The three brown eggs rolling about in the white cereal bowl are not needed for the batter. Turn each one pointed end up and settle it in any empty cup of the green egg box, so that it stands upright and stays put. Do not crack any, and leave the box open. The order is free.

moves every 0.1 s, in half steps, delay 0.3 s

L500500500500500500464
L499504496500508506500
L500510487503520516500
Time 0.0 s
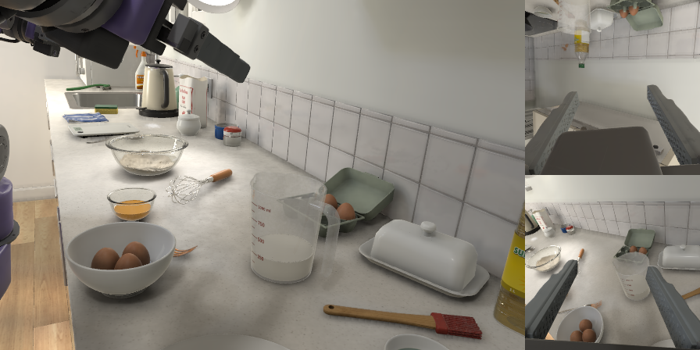C518 R487505348531527591586533461080e375474338 L429514456595527482516512598080e391505366

L500514481505526521500
L501518475507528522500
L503522469507530522500
L505522468508528520500
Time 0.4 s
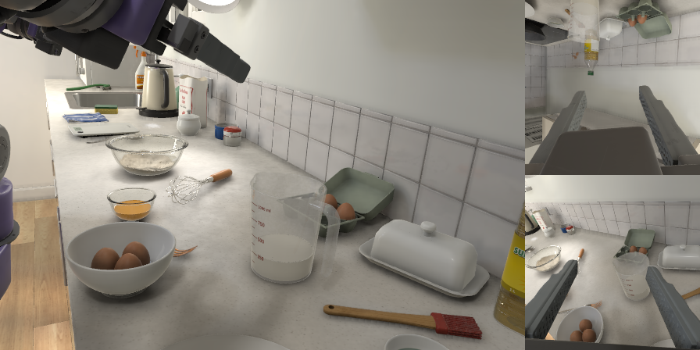C518 R487505348531527591586533461080e375474338 L429516455590534473524513596054e388502368

L504514478506518513500
L501506492
hold
L500500500
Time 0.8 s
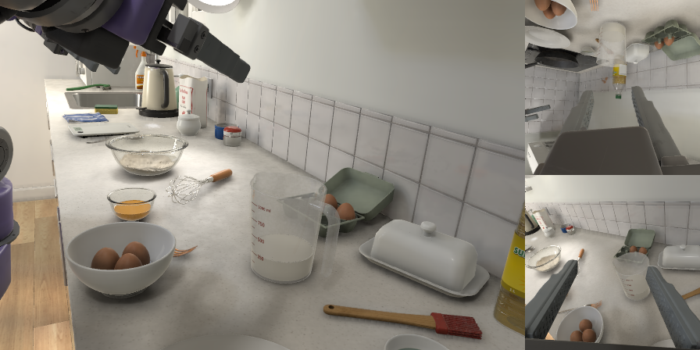C518 R487505348531527591586533461080e375474338 L430520448577548458542512590044e376497371

hold
hold
hold
hold
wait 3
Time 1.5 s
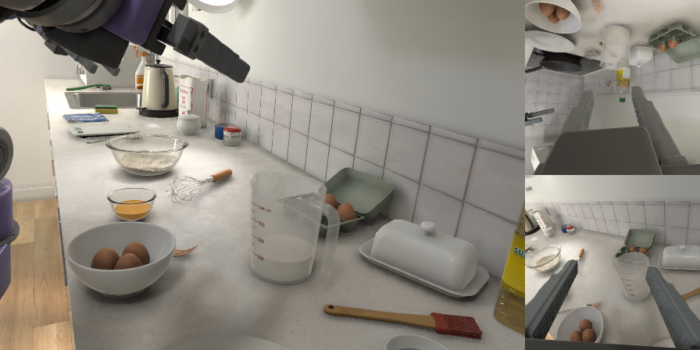C518 R487505348531527591586533461080e375474338 L430521448576549457542512590044e374496371

L492500523506498500500
L486502546515498501500
L480502561520500503500
L477502568524504504500
L473504575525508507500
L469504580525512507500
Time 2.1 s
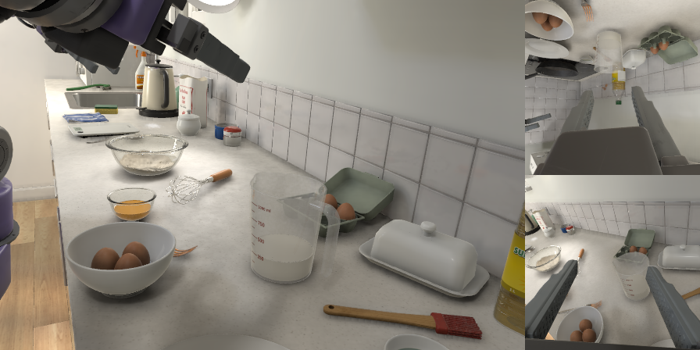C518 R487505348531527591586533461080e375474338 L428521454576552462541506591044e377494373

L468504582525516507500
L469506580523520508500
L473510575522522510500
L478510567520524509500
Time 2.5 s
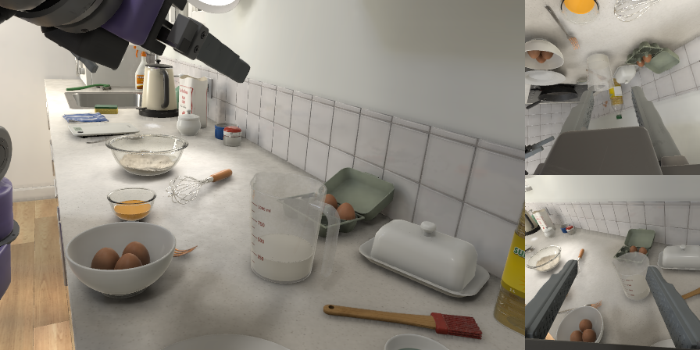C518 R487505348531527591586533461080e375474338 L421521471571562467548491587044e382486385

L489514555517526511500
L501518543517528512500
L519522524516530514500
L535524504515530516500
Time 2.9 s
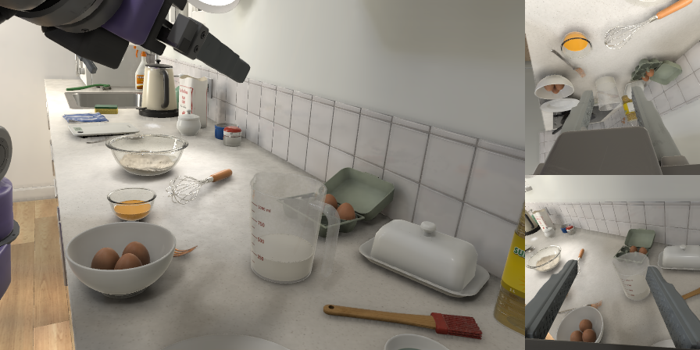C518 R486505348531527591586533461080e375474338 L416523486561572466563482575044e382478402

L552528487515528518500
L563530474515528518500
L569530463515528518500
L572528454517528519500
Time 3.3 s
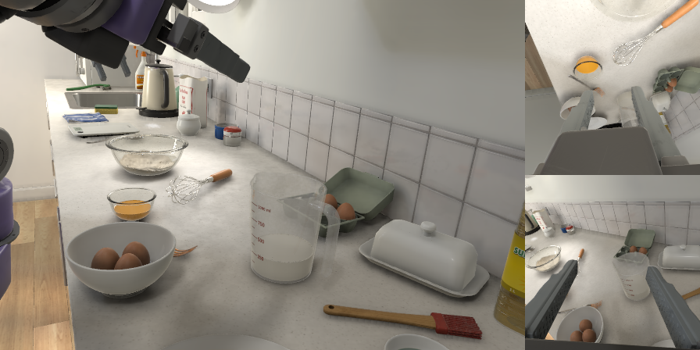C518 R487505348531527591586533461080e375474338 L421528490544582463580483557044e379475411

L572528443517526517500
L572528435517526517500
L568526429520524516500
L564524428522524514500
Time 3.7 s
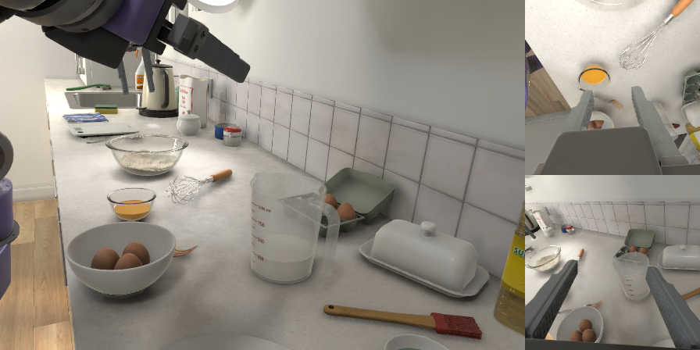C518 R487505348531527591586533461080e375474338 L436535482523591465593490536044e373474412

L556524422523524513500
L549522416523524513500
L541522411524524511500
L535520408525524507500
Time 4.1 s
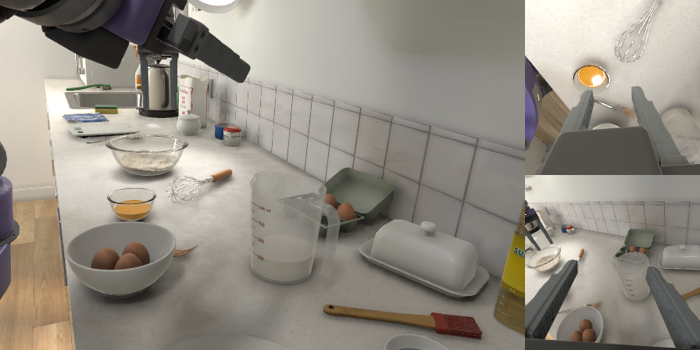C518 R487505348531527591586533461080e375474338 L451541466505597478599498517044e366474416

L528520406526524505500
L520522403526524503500
L514522403527524501500
L508522401526526499500
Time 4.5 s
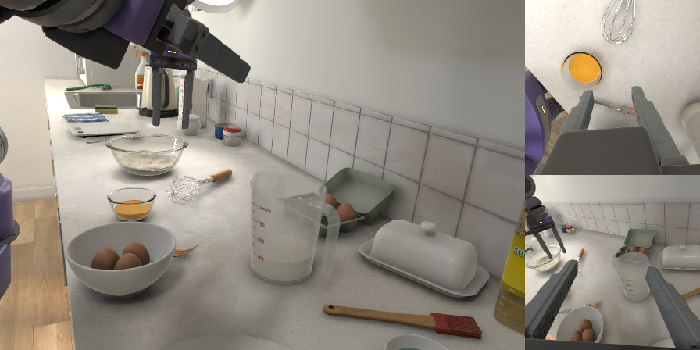C518 R487505348531527591586533461080e375474338 L459546447495600497600505499044e362473423

L504524401525526496500
L501528403525524496500
L496532405525524496500
L493536406525526494500
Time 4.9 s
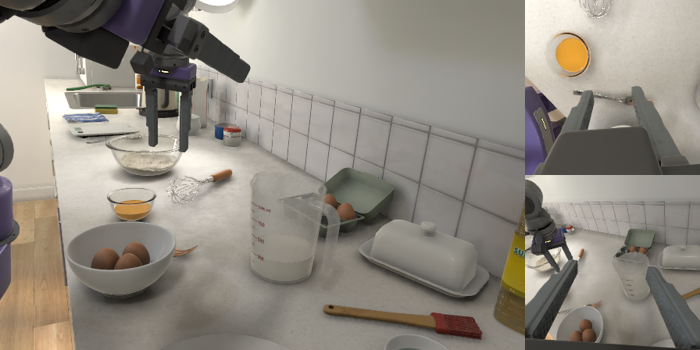C518 R487505348531527591586533461080e375474338 L462551425496598520598507481044e363473431

L491540412524526492500
L489544417524524492500
L488546428522522493500
L488544438518520492500
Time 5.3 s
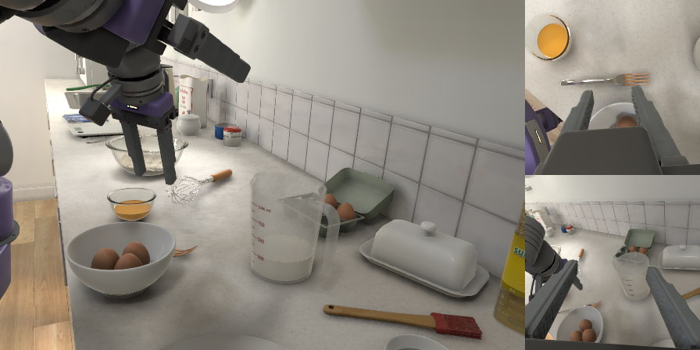C518 R487505348531527591586533461080e375474338 L461558405506592539593509465044e372472434

L487538453513516492500
L489532466510512495500
L493518483505506498500
hold
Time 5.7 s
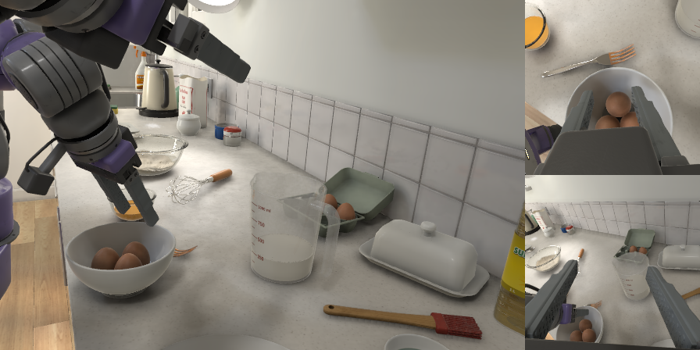C518 R487505348531527591586533461080e375474338 L459568390519584551587509452044e382473428

hold
hold
hold
L503516503497500501500
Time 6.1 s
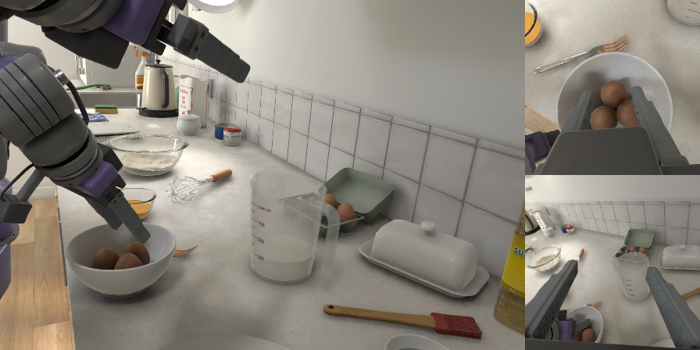C518 R487505348531527591586533461080e375474338 L458571387523581553585510449044e386474424

L505530508
L506534513
L504532512
L501528509
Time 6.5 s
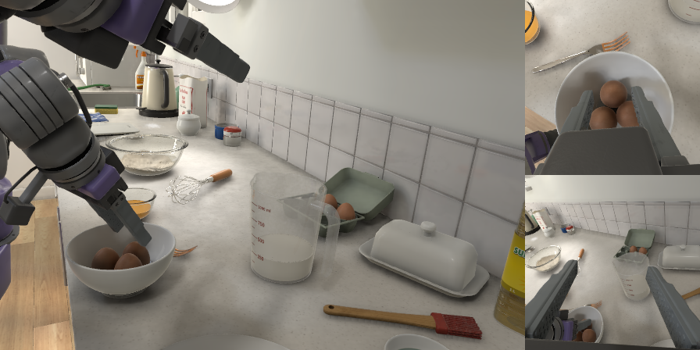C518 R486505348531527591586533461080e375474338 L458573388522582552585509449044e386474424

L500524506
L501514504
hold
hold
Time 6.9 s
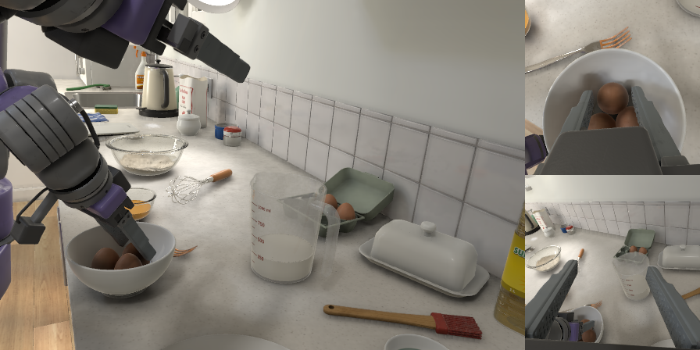C518 R487505348531527591586533461080e375474338 L459580390522582552585509449044e388475421

L500500500498500499497
hold
hold
L501500498500500500497
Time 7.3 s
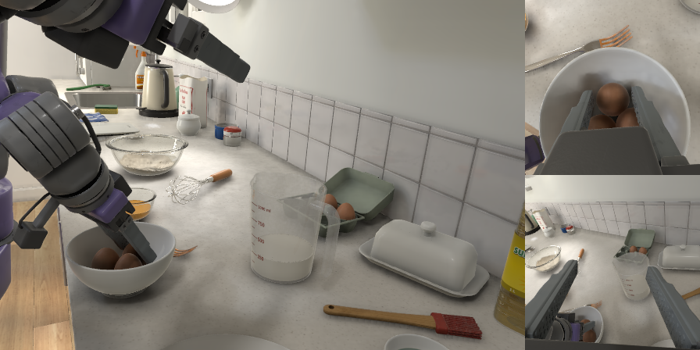C518 R487505348531527591586533461080e375474338 L459581390522582552585509449044e389475421

hold
L500500500500500500497
hold
hold
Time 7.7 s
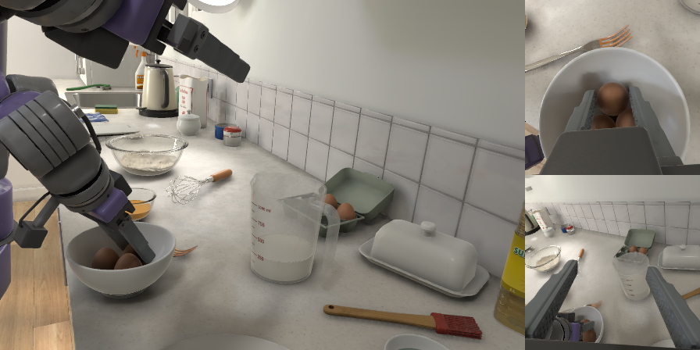C518 R487505348531527591586533461080e375474338 L459581390523583552585509449038e389475421

hold
hold
L501484503
L503466503
L502448505
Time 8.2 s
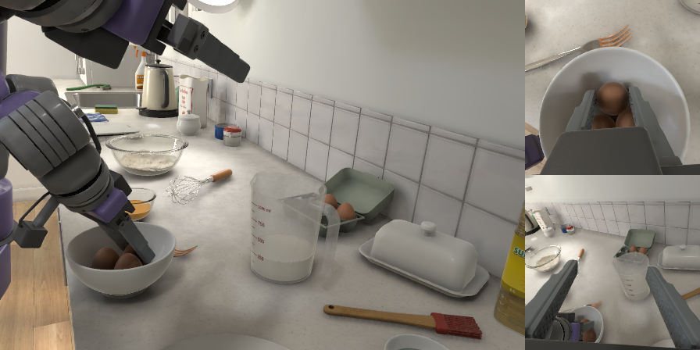C518 R487505348531527591586533461080e375474338 L459581390523583552585509449037e389475421

L504432508
L508424518
L516428533500502500500
L525452560497506501500
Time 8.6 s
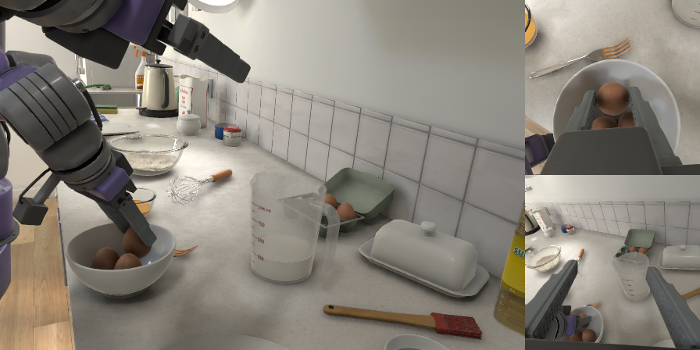C518 R487505348531527591586533461080e375474338 L459572391523583552585509449037e385474424

L535478585497512501500
L545496593497514501500
L554504592496516501500
L565506585496516501500
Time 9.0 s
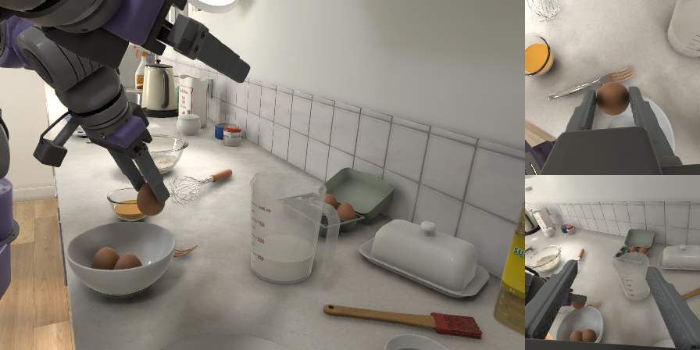C518 R487505348531527591586533461080e375474338 L464560401523584549584509446037e377472433

L571506579496514501500
L581508570496514501500
L588508563497514501500
L593508555497516501500
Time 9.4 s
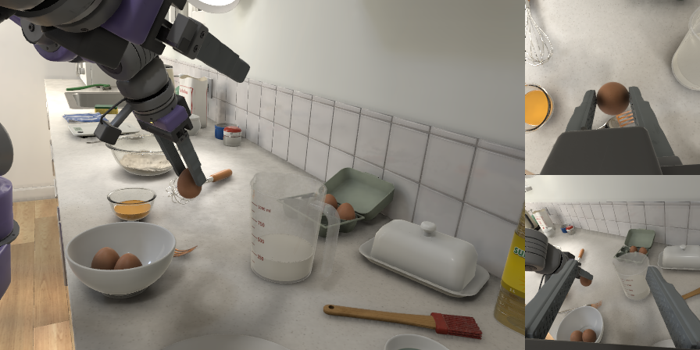C518 R486505348531527591586533461080e375474338 L476560420528586543577507436037e370472434

L598508546496516501500
L602508535496514499500
L604508529496514499500
L602512530496514501500
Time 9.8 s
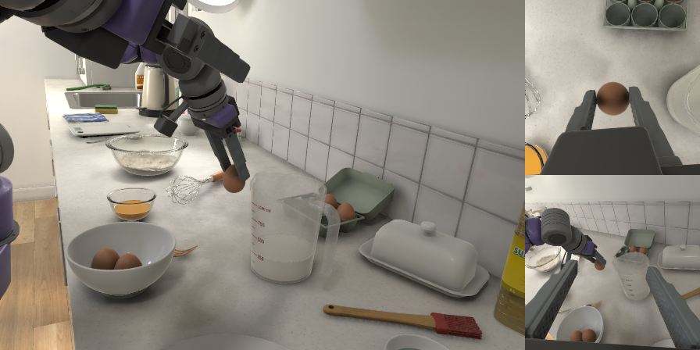C518 R487505348531527591586533461080e375474338 L495562433531587537569506428037e378473430

L596518535496514501500
L580520537496514501500
L563520538496514501500
L543516528496516501500
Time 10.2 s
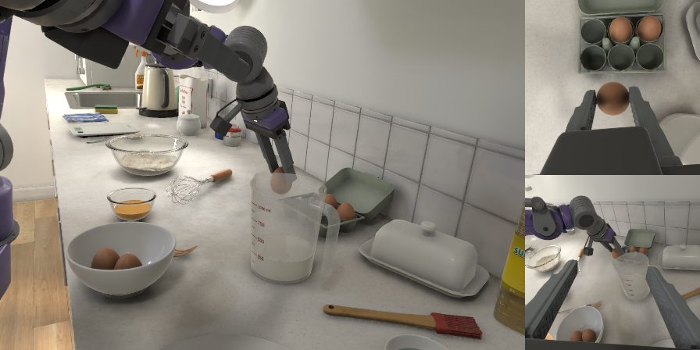C518 R487505348531527591586533461080e375474338 L517564441534589531562504421037e395476428

L527510518496514501500
L512504509498508499500
hold
hold
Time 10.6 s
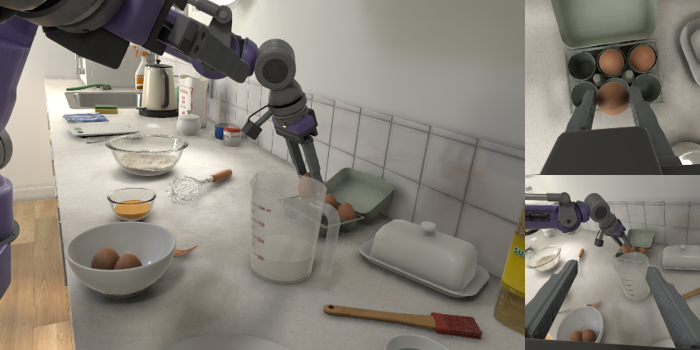C518 R487505348531527591586533461080e375474338 L529568448536590524552501415037e407480429

L500500500
L500502500
L501516498498500499500
L501532496
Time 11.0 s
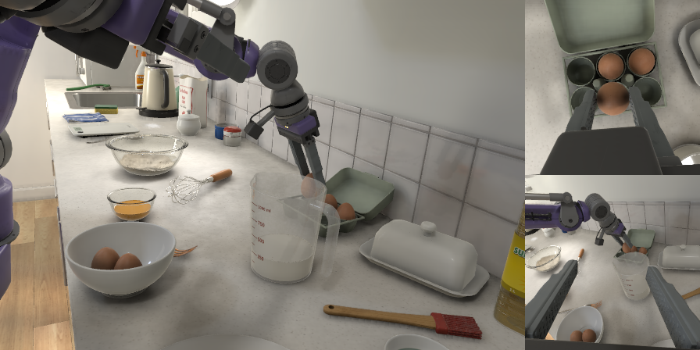C518 R487505348531527591586533461080e375474338 L530568448537590523550501414037e409481430

L501540498499500497500
L501538498
L500532500
L500528500
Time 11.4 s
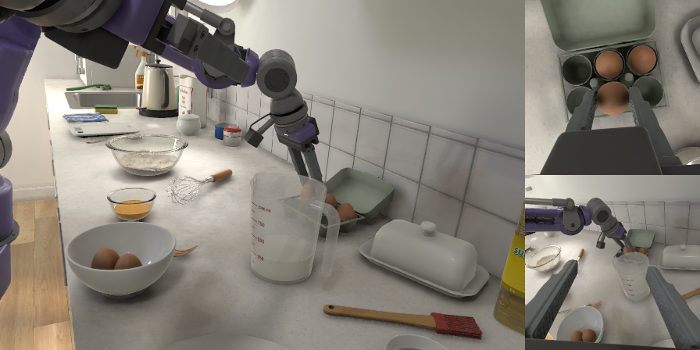C518 R487505348531527591586533461080e375474338 L531573448538590522550500414037e410481430

L500524500
L501518498500500500503
L499510497
hold
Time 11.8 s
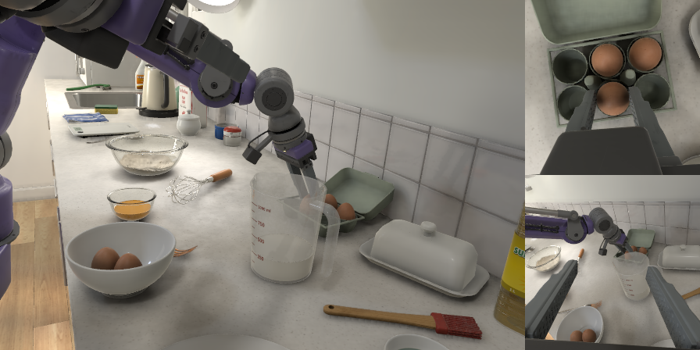C518 R487505348531527591586533461080e375474338 L531580448538590522550499414037e412483430

hold
hold
hold
hold
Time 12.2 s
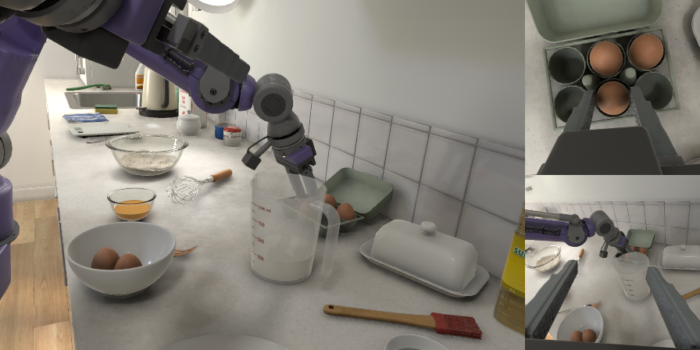C518 R486505348531527591586533461080e375474338 L530582448539590522550499414040e413483430

L500480500
L496460499
L489446496
L477442494500502500503
L448456485501510503500
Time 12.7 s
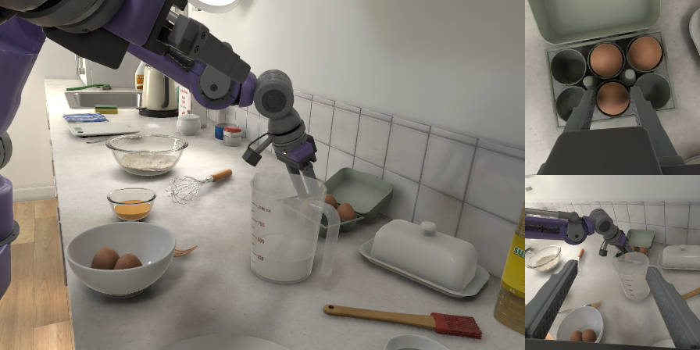C518 R487505348531527591586533461080e375474338 L531579448538590522550499414040e413483430

L419478477501518503500
L404492472501522503500
L400496466503522503500
L400496458502522505500
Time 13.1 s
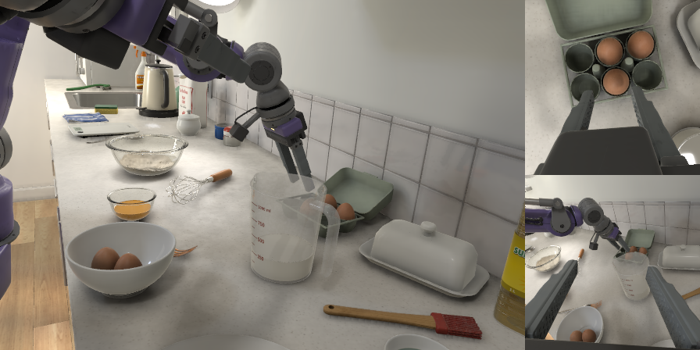C518 R487505348531527591586533461080e375474338 L522569445538590520546500411043e403478429

L402496452502522505500
L406498447502522505500
L409498440501522504500
L414498433501522504500
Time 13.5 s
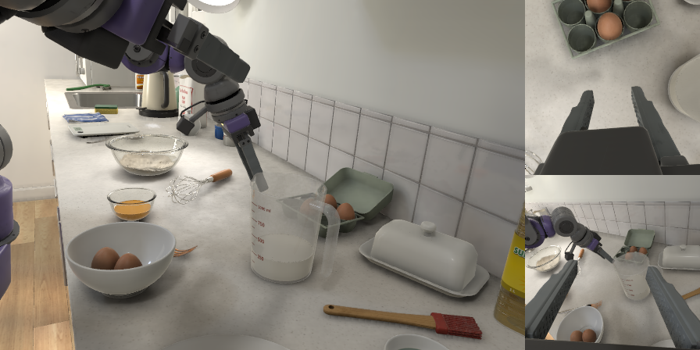C518 R487505348531527591586533461080e375474338 L500568437539591515530503405043e383473429

L417498430502522505500
L423496425502522505500
L427496420501522503500
L433498414501522503500
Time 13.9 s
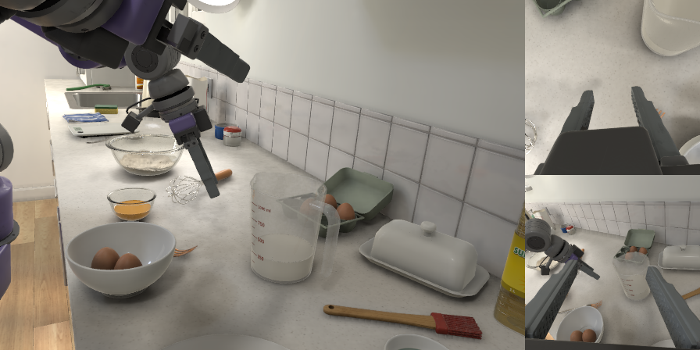C518 R486505348531527591586533461080e375474338 L481567423539592510514505401043e364473431

L439498410501522504500
L445500406501522504500
L448502407501522504500
L453510419501522504500
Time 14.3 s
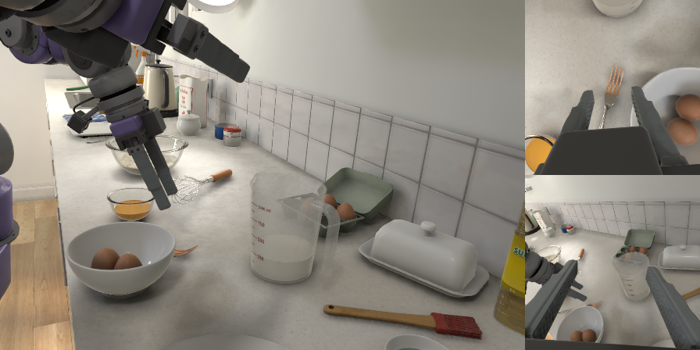C518 R486505348531527591586533461080e375474338 L465566405538592506497507400043e352475440

L458518438502522505500
L468520459502522505500
L477518475501520504500
L490512488499514504500
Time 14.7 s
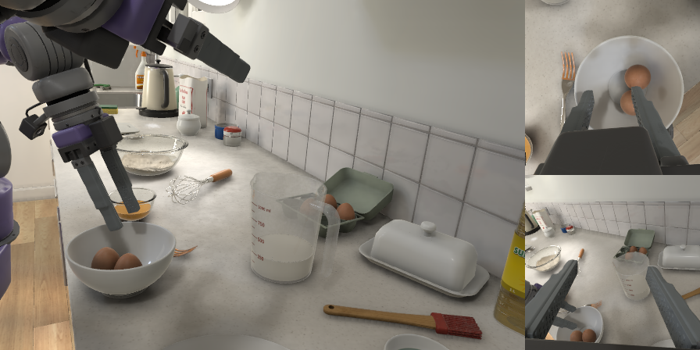C518 R487505348531527591586533461080e375474338 L454568387536593501481508402043e355476448

L497504497
hold
hold
L502514501502498501500
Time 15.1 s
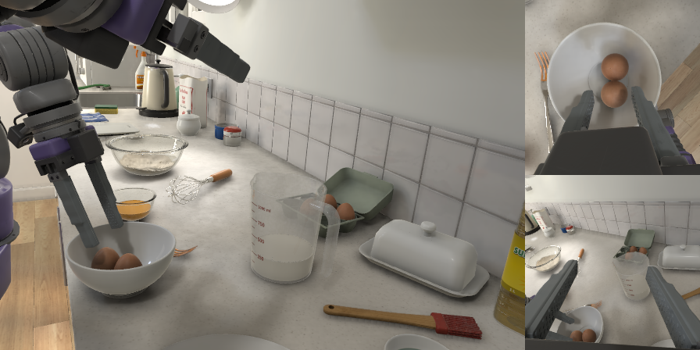C518 R486505348531527591586533461080e375474338 L450571382534594497469508405043e358475449

L503528499
L503532499
L502532501
L501530503
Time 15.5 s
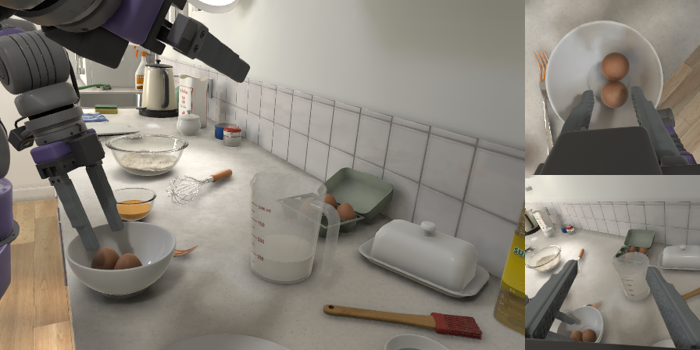C518 R486505348531527591586533461080e375474338 L450573383533594498469509405043e359475448

L501524503
L499512502
L500504500
L500500500500500500497
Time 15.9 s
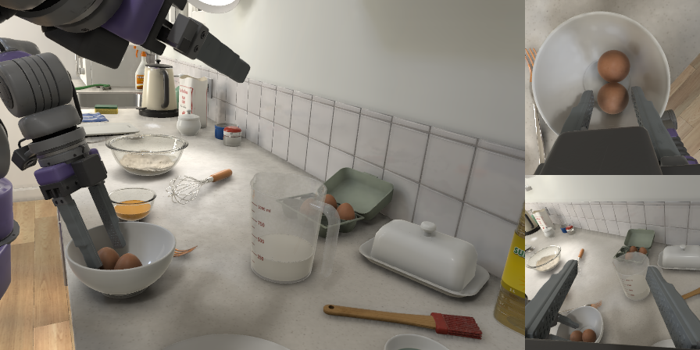C518 R487505348531527591586533461080e375474338 L451580383533594498469509405043e362474445

hold
hold
L500500500500500500497
hold
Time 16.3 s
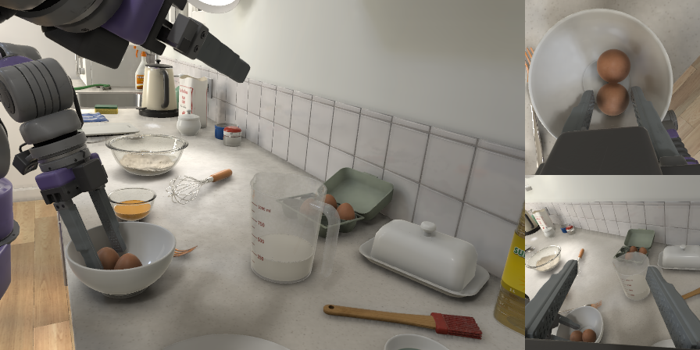C518 R487505348531527591586533461080e375474338 L451581383533594498469509405040e363474444

L500500500500500500497
hold
hold
hold
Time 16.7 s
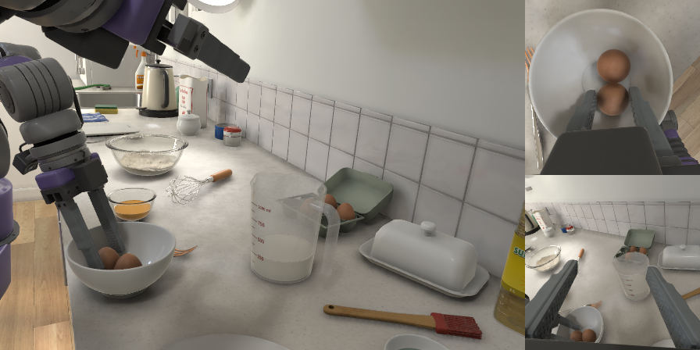C518 R487505348531527591586533461080e375474338 L451581383533594498469509405036e363474444

hold
L498486499
L497468501
L497448501
L499432504
L507424511
L517426523
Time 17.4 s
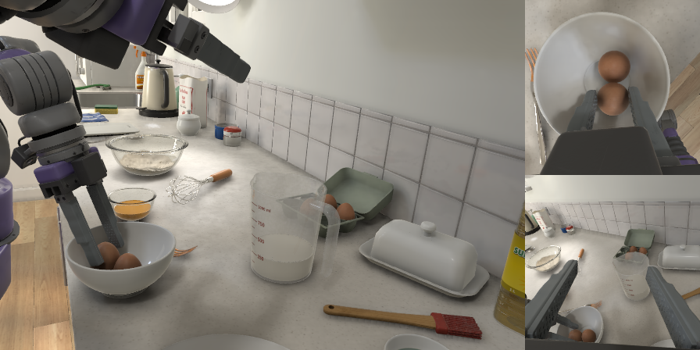C518 R487505348531527591586533461080e375474338 L450577383533594498469509405036e361474446

L541450545
L560478562499498497500
L563496561499496497500
L553502553499496497500
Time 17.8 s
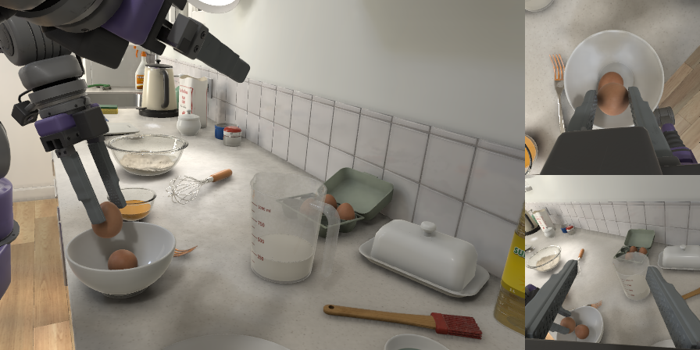C518 R486505348531527591586533461080e375474338 L452562385533594498469509405036e354476451

L539502540499498497500
L525502526499498497500
L512502513
hold
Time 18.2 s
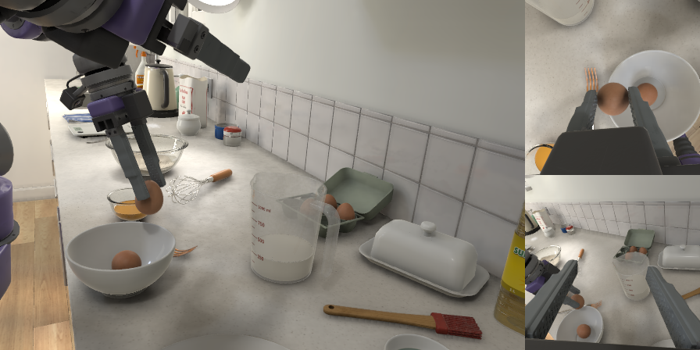C518 R487505348531527591586533461080e375474338 L464559398534594497471508405036e352475443

hold
hold
hold
hold
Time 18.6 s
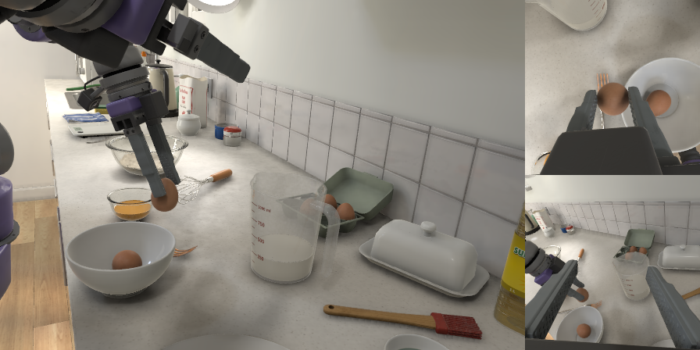C518 R487505348531527591586533461080e375474338 L468560402535594497472507404036e352475440

hold
hold
R494512504488494493469 L505500517498498499500
R485526512475488487500 L509500539
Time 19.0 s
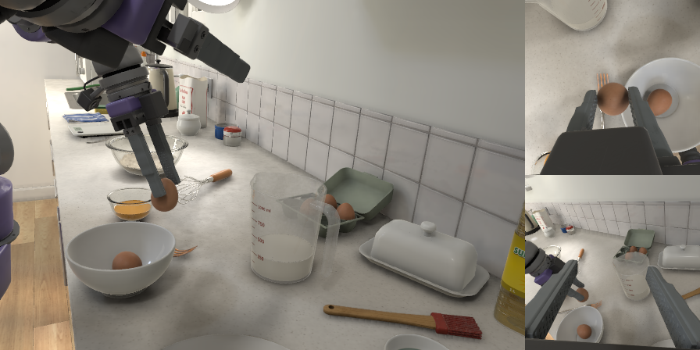C518 R487505348531527591586533461080e375474338 L468560402535594497472508404036e352475440

R476538519469486485500 L517502566498498499500
R468550525469486485500 L525504585497496497500
R464560529469486485500 L534504595497496497500
R461566533469486487500 L545504595499496497500
